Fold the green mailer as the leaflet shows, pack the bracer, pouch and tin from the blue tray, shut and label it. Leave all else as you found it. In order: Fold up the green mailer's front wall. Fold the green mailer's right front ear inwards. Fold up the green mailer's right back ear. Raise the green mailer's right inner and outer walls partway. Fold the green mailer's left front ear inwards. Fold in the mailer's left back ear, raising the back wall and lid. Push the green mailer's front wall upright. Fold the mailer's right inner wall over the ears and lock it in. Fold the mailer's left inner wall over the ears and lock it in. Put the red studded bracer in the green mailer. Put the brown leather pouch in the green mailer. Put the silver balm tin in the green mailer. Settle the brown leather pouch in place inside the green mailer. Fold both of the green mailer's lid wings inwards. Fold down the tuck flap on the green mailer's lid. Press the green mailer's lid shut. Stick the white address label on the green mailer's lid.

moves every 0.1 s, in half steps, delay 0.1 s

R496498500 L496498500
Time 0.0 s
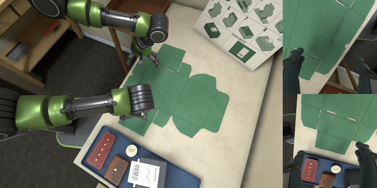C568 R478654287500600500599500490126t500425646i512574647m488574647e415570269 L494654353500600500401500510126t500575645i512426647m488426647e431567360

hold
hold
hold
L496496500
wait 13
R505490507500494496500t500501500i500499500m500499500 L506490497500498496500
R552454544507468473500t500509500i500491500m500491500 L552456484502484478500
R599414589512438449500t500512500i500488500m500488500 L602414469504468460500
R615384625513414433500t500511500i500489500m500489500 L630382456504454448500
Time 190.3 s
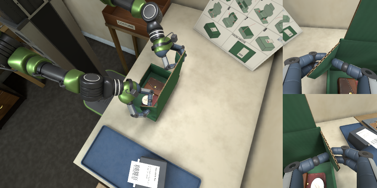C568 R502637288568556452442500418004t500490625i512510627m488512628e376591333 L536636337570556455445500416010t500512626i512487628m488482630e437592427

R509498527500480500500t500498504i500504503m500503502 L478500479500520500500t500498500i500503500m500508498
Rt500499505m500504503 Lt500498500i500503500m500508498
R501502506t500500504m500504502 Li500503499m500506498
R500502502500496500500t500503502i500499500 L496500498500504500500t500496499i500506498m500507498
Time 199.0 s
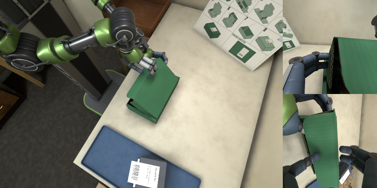C568 R500635327548583472571444458043t500469630i512529631m488530630e401592328 L520646341582504442442500418000t500507626i512491630m488491630e433592432

Rt500498501 Lt500503500i500496500m500497500
Lt500504500i500495500m500496500
Lt500509501i500493500m500493500
Lt500511502
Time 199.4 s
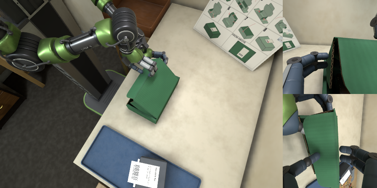C568 R500635327548583472572445457043t500469629i512529631m488530630e401592328 L520646341582504442442500418005t500510627i512488630m488488630e433592432

Lt500510502
Lt500508502
Rt500498502 L494500503t500505502
L480500514i500499501
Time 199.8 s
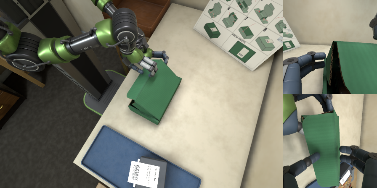C568 R500635327548583472572445457043t500469629i512529631m488530630e401592328 L520646341581504442442500419022t500522629i512483630m488482630e433592432

Rt500499502 L465498528t500500501
L453498539
Rt500499501 L453496547500502502500t500504500i500494500m500494500
L473500563501508510500t500515500i500485501m500485501
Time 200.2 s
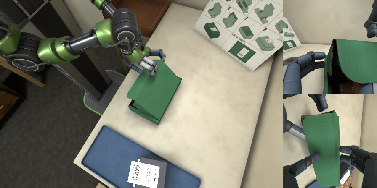C568 R500635327548583472572445457043t500470630i512529631m488530630e401592328 L516646345581504442442500418024t500524630i512482631m488482630e429591436

L495506580502516518500t500526511i500478512m500478512
L518508591503524526500t500530515i500476516m500476516
Rt500499500 L546500592506530535500t500524513i500483512
L577488583513534544500t500506506i500491505m500491506
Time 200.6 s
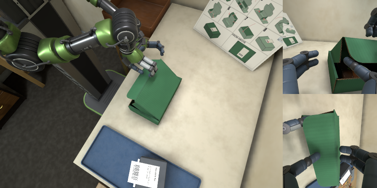C568 R500635327548583472572445458043t500470630i512529631m488530630e401592328 L514646357576511436436496423070t500547640i512461641m488461641e419589434

L608466544521534549500t500495501
L621450495529532549500t500491500
R500500500 L620448437535528548500
L604458395539522547500
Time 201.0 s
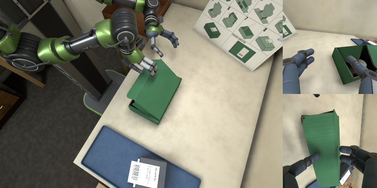C568 R500635327548583472571444457043t500469630i512529631m488530630e401592328 L529643366556535425425484436083t500552646i512452646m488452647e432592424

L575480365543516547500
L549500350548512543500
L521520347552508542500
L502536351554502536500
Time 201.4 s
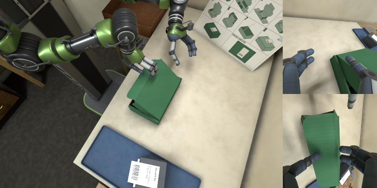C568 R500635327548583472572445458043t500469630i512529631m488530630e401592328 L543640346533566433423478440081t500549646i512452646m488452647e457591419

Rt500500501 L481550365555496532500
Rt500500501 L465562381553492528500
Rt500501500 L446572406552488524500
L436578427552484520500
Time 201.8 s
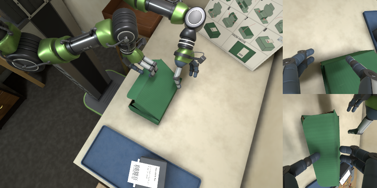C568 R500635327548583472572444458043t500470630i512529631m488530630e401592328 L542648322518589458427483433081t500549646i512452646m488452647e473585404

L430578444549480515500
L434572457543480511500
L450552474529486507500
hold
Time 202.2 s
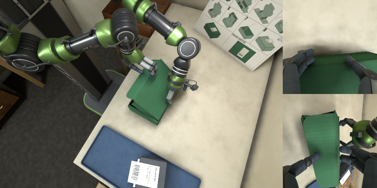C568 R500635327548583472572444458042t500470629i512529631m488530630e401592328 L532661311511599487436497423078t500547646i512452646m488452647e478579389

L484514502t500502500m500502500
Lt500502500m500504500
Lm500506500
hold
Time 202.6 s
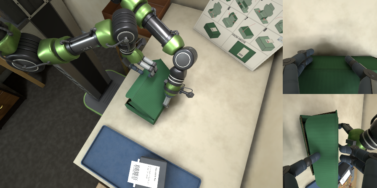C568 R500635327548583472572445458043t500470629i512529631m488530630e401592328 L529664309510599494438502421082t500548646i512452646m488448646e479577385

Lm500506501
Lm500506501
R502508496500502500500 L493504505500500502500m500507501
R503522492504508504500 L496504504500504502500
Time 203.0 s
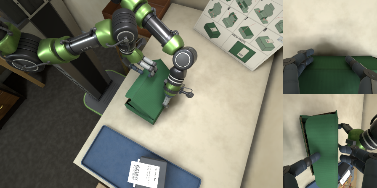C568 R500635327548583472572445458043t500470629i512529631m488530630e401592328 L529664310510599494438502422081t500549646i512452646m488450646e479577385

R505532490503510506500 L498502502500506500500m500507501
R505536490503508506500 L500500502498508500500m500506501
R503534492502504502500t500499501 L500500502
R500528496498502496500 Lm500498500
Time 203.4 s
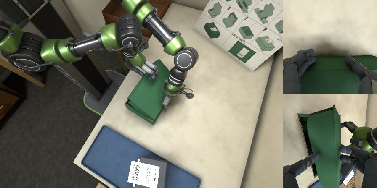C568 R501640326543585471572448453042t500471629i512529631m488530630e403592328 L529664309509599494436501424078t500549646i512452646m488456647e480575384

R498528502495500491500 Lm500496499
R491534505493500491500 Lt500501499m500495499
R489540507495500491500
R489542505
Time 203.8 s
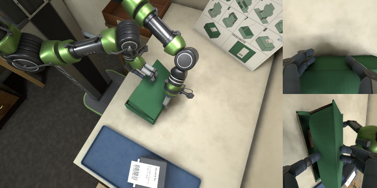C568 R500645326546583469569445454043t500470629i512529631m488530630e401592328 L529665309509599494435501424080t500549645i512452646m488453646e481575384

R491538505500500498500i500499500
R491534505502500504500
R491528505505500509500m500499501
R494524503509500511500t500500499 Lt500500501
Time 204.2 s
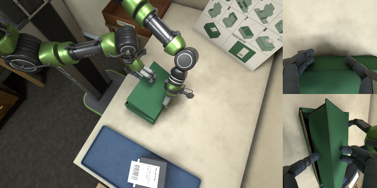C568 R499651327546583469569444454046t500467631i512530630m488530630e399592328 L529665309509599494435501424081t500550645i512452646m488452646e481575384

R494516503511500513500t500501500i500499500m500499500
R489508505510500515500m500500499
R487502509508500515500t500500502i500502500m500501500
R485502508509500513500t500498504i500503502m500502502
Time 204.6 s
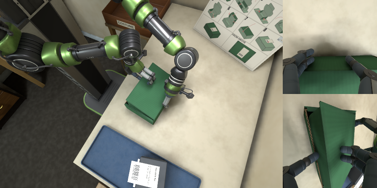C568 R497654328540588474573452451047t500467631i512531630m488531630e401592328 L529665309509599494435501424081t500550646i512452646m488452646e481575384

R483504510507500511500t500499502i500501500m500500501
R481510510t500498503i500501502m500501502 L498498502500502498500
R481520512t500496506i500502507m500502507
R481530512i500503509m500502508
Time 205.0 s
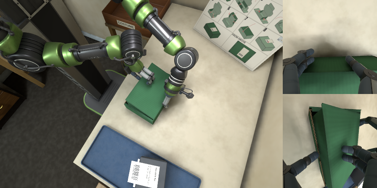C568 R495654329536590476575457450054t500464634i512535632m488536633e402592328 L529665309509599494435501424081t500550646i512452646m488452646e480575384

R483536510t500497503i500504509m500504509
R487540507i500504507m500504507
R494536503t500499500i500503505
R496528502i500502502
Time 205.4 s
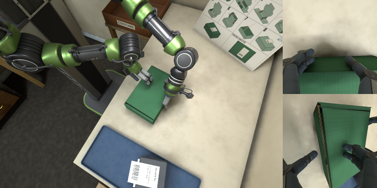C568 R493660331535591476575458450063t500461639i512541643m488541643e401592328 L529665309509599494434502425081t500550646i512452646m488452646e480575384

R498516502m500499500 Lt500499499
R498512502i500499499m500499499
Ri500498499
Ri500496498m500496498
